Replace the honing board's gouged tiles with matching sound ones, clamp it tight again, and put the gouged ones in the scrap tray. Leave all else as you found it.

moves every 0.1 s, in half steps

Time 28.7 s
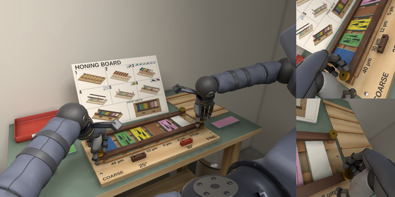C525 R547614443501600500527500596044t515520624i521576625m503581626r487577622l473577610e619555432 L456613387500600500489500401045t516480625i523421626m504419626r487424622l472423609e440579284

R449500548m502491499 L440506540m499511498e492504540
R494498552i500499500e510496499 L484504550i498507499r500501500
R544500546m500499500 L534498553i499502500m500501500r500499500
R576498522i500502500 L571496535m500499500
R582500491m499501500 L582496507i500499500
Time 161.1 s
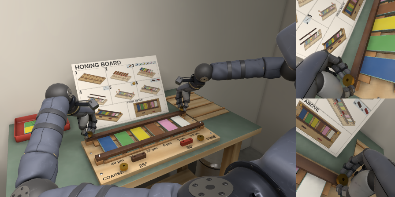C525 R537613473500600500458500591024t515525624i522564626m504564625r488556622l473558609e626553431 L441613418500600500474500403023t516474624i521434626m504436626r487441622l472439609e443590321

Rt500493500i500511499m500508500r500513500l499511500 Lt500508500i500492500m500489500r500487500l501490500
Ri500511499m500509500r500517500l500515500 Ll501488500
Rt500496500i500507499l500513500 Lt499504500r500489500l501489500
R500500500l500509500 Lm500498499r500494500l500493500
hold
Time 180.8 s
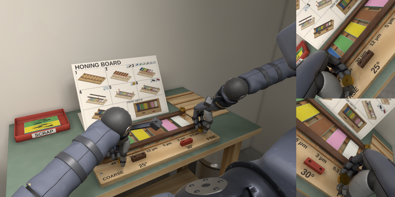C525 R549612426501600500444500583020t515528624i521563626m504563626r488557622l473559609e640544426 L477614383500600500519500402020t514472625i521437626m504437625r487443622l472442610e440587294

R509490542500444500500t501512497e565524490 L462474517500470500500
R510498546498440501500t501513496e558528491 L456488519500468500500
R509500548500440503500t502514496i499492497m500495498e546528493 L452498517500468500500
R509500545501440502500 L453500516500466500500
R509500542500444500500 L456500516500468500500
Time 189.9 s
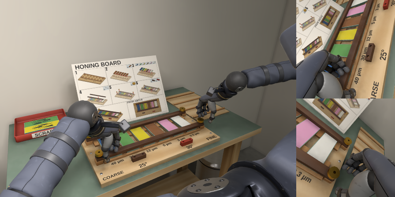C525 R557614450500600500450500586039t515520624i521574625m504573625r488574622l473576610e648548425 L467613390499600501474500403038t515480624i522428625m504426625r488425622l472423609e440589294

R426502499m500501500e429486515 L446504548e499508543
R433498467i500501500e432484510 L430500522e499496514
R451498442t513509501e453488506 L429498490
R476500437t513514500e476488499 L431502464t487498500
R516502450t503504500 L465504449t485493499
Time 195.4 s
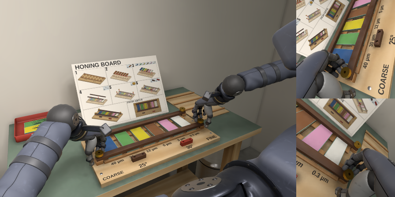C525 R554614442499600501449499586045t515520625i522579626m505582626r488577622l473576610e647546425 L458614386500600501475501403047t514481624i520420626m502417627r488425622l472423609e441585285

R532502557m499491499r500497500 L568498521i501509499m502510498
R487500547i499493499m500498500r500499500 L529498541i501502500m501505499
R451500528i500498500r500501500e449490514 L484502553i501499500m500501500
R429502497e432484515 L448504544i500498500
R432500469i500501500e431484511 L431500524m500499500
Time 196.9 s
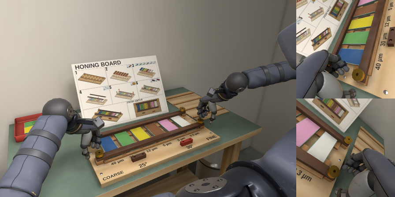C525 R559614449500600500450500587039t515520625i521574625m504574625r487575622l473576610e651547424 L450614393500600500474500403040t515481624i521426625m504426625r488425622l472423609e440589295

Rm500501500
R500498500
hold
hold
R475500508 L512500477
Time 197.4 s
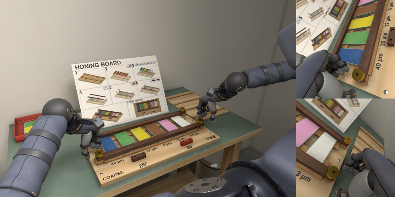C525 R559614449500600500450500587040t515520625i521574625m504575625r487575622l473576610e651547424 L450614393500600500474500403040t515481624i521426625m504426625r488425622l472423609e440589295

R449500511 L525500455
R434500493 L548500457
R433498467e431484511 L569502473i500503500
R449498449t509507500e447482505 L573502496i501508500
R475498445t509511500e472486500 L555502519499500498500i500503500m501507499
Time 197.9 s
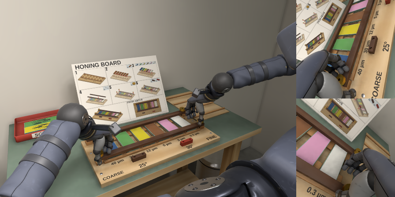C525 R546614447500600500450500587044t512515625i521574625m504575625r487575622l473576610e636544427 L461614386499600501474501403042t515481624i521425625m504422626r487423622l472423609e441587288

R512500456t502503500 L521502537i500501500
R546500477t499500500 L487500550m500501500
R566500507 L455500543i500499500
R570502530 L435500526m500499500
R558504548m499496499r500494499e557514486 L432498497e498488488
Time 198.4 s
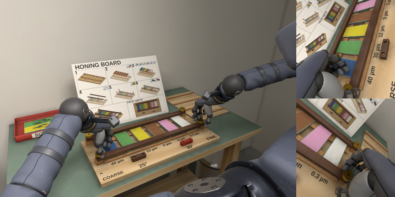C525 R554614442499600501449499586044t515520624i522578626m504581626r487576622l473576610e646546425 L458614395501600500474500403042t527483624i521426625m504426625r488425622l472423609e441591298

R531504555m499492499r500498500e528506492 L441498479t490498500
R488500544i499494500m500498500 L473500462t488494500
R452500524499500498500i500498500r500501500 L511502451t497498500
R434498493i500499500 L546500456t499499500
R433498467i500501500 L571500472
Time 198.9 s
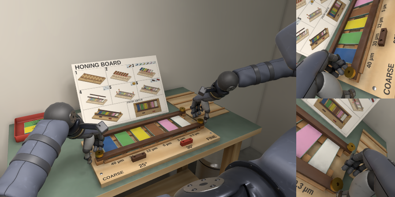C525 R551615450501600499450501587045t507513624i521573625m504574626r487575622l473576610e642546426 L455614387500600501475501403044t514480624i520418626m504424626r488425622l472423609e441586287

R449498449t509507500i500501500e447484505 L573500496i501509500
R472498445t510510500 L557502518i500504500m502507499
R512498456t503503500 L521502537i500501500
R548500476t499500500 L487498550m500501500
R569502507 L456498544i500499500
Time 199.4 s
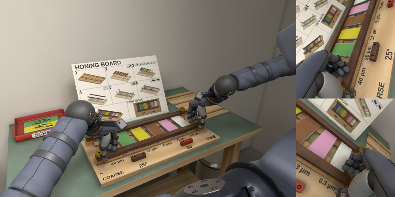C525 R548614439500600500450500586039t516520624i521574625m504574626r488578622l473576610e639544426 L464614392500600500474500403039t515480624i521426625m504426625r488425622l472423609e440590296

R572502533r499496500e575512484 L435498526
R558506550m499496499r499494500e557512486 L433498499
R536504556m499492498r500498500e530510493 L442498484t490496500
R515502537i499494499 L467502486t492495499
R502500514i500499500m500499500 L486500493t498499500
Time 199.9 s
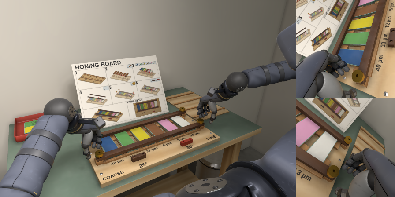C525 R559614449500600499450501586039t515520624i521574625m504574625r487574622l473576610e651547423 L450614393500600500474500403040t515481625i521426626m504426625r488425622l472423609e440590295

Rm500501500 Lt500499500
L500498497t501500500
R499498498 L502498499t501500500
R499484498 L500484500
R500468500 L500468500
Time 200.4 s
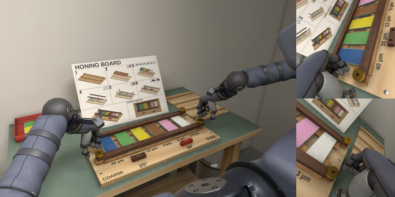C525 R559613449500600500450500587040t515520624i521574626m504575625r488574622l473576610e651546423 L450613393500600500474500403039t515480624i521426626m504426625r488425622l472423609e440589295

R501446502 L500446500
R504428499500498500500 L500428497
R514412498500488500500e528474477 L496412483
R529406497500476500500e545482470 L490406464
R543424495500466500500e561504470 L486424443
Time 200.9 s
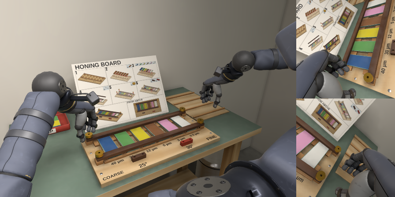C525 R562593449500600500442500582040t515520624i521574626m504575625r488574622l473576610e657541418 L448593389500600501474501403039t515480624i521426626m504426625r488425622l472423609e439584298

R550454494500460500500e562522474 L485454432
R541480496500466500500 L485480442
R527494498500476500500 L488494461
R511500501500488500500 L492502481
hold
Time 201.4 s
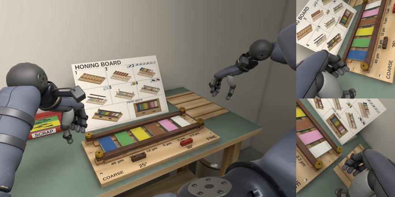C525 R571587448500600500423500564040t515520624i521574626m504575625r488574622l473576610e668546414 L445587376500600501474501403039t515480624i521426626m504426625r488425622l472423609e440579286

L500500500
hold
hold
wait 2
L499500498
hold
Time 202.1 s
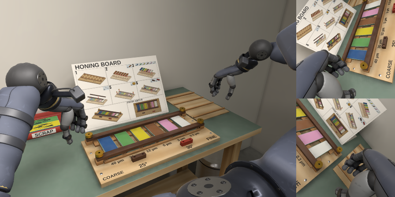C525 R571587449500600500423500564040t515520624i521574626m504575625r488574622l473576610e668546414 L445587376500600500474500403039t515480624i521426626m504426625r488425622l472423609e440579286

hold
hold
hold
hold
hold
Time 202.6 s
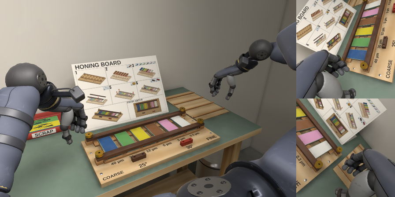C525 R571587449500600500423500564040t515520624i521574626m504575625r488574622l473576610e668546414 L445587376500600500474500403039t515480624i521426626m504426625r488425622l472423609e440579286

hold
hold
hold
hold
hold
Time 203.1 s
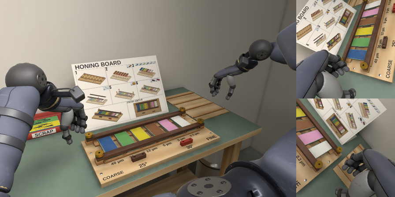C525 R571587449500600500423500564040t515520624i521574626m504575625r488574622l473576610e668546414 L445587376500600500474500403039t515480624i521426626m504426625r488425622l472423609e440579286

done
